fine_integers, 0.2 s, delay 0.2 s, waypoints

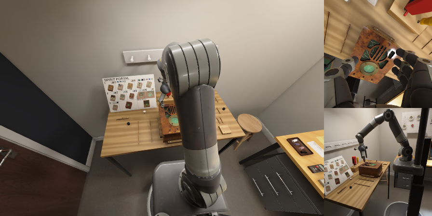R 567 42 225, -5 -11 -99, 52 -85 7, 100, tips 0 -68 176, 30 57 178, 0 56 178, -30 55 178. Base. Head -5 50. Camera 16 150 822, 63 -6 -77, -9 -100 0
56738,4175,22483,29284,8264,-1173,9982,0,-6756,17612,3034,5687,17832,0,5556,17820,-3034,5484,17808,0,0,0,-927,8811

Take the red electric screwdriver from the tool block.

60652,4105,24377,28249,11477,-803,6805,0,-5193,17575,3034,3823,17831,0,3710,17818,-3034,3775,17807,-98,1,3,-943,8807
